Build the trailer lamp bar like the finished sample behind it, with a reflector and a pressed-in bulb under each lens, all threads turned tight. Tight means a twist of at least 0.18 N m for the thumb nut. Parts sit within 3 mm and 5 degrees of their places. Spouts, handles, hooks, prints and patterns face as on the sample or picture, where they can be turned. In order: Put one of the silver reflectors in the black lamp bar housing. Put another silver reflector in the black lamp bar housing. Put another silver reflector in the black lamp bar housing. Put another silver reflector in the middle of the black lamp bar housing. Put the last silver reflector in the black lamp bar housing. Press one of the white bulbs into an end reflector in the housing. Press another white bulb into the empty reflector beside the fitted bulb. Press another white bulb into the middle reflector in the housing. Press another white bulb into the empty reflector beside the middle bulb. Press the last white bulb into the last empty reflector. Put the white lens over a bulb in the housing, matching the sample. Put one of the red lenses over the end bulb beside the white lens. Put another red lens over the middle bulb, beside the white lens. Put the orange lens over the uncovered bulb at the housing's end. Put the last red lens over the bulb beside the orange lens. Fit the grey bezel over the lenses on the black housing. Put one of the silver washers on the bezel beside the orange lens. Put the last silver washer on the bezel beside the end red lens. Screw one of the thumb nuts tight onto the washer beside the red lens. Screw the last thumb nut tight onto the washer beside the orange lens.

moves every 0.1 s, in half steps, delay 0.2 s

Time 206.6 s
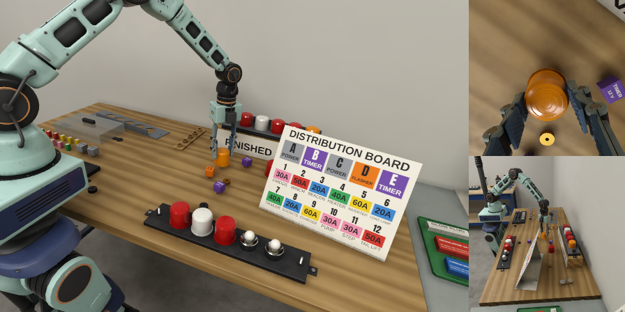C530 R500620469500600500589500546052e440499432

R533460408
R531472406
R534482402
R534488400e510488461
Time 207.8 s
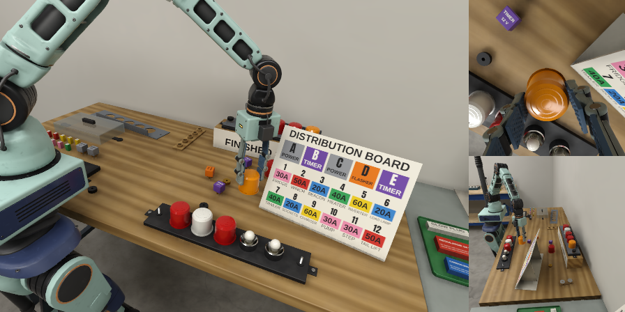C530 R520606410500600500589500546051e447488403

R531504408
R529504418
R523504435
R515504460
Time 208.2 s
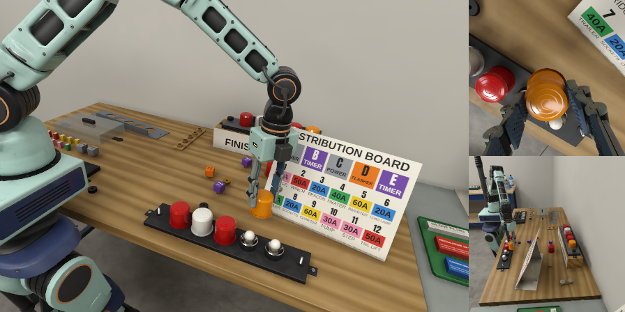C530 R528607389500600500589500546051e453491393

R507502483
hold
R500500500
hold
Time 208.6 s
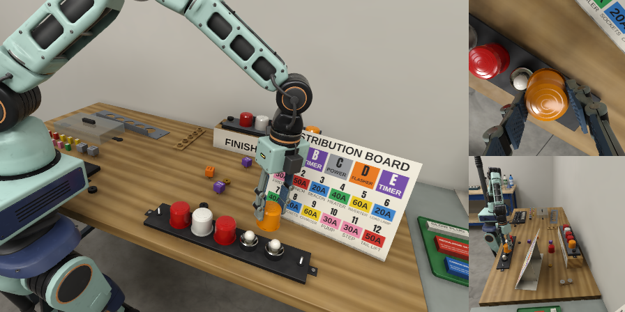C530 R531608378500600500589500546051e456493389

R500500498
R506502489502500500500
R514506476
R520516463
R521526459
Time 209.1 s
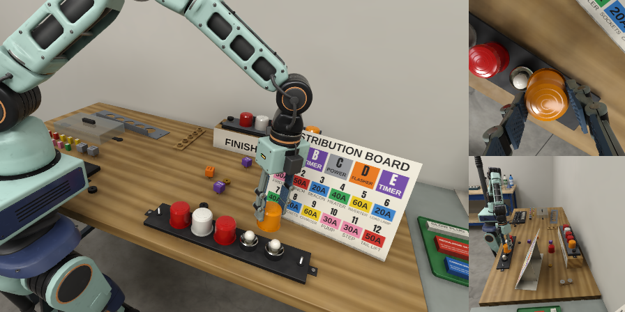C530 R532608377500600500589500546051e457494388

R515536472
R508542487
R503536496
R500528500
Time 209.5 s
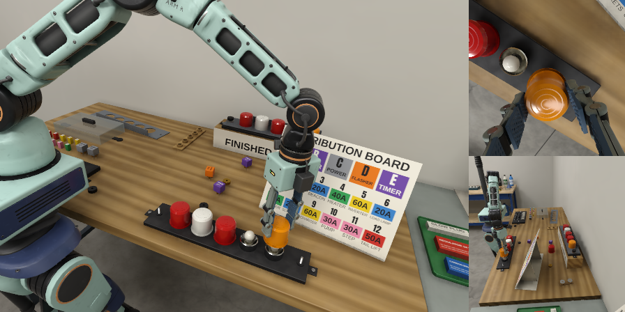C530 R536614369499600500589500546051e461500384

R498526500
R500524500e507512507
R500522500
R500518500
